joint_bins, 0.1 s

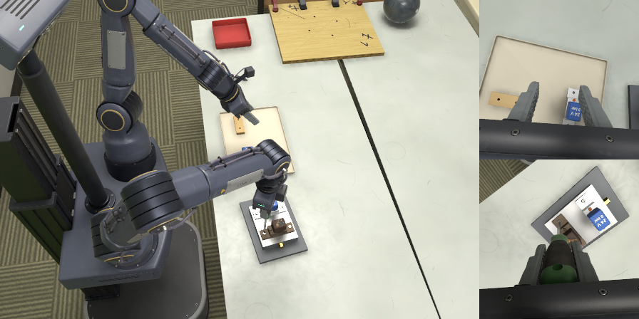R joints -5 24 15 100 -27 67 58, 442 -149 199, 0 -1 -100, 45 89 -1, 31. L joints -15 11 -9 126 -64 21 67, 457 206 170, 54 1 -84, 13 -99 8, 51. Torso joints 441. Base. Camera 301 -703 1220, 7 57 -82, 99 -13 0

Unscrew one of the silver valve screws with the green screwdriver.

122 128 120 127 131 128 165 2 128 128 128 128 128 128 128 117 128 128 128 128
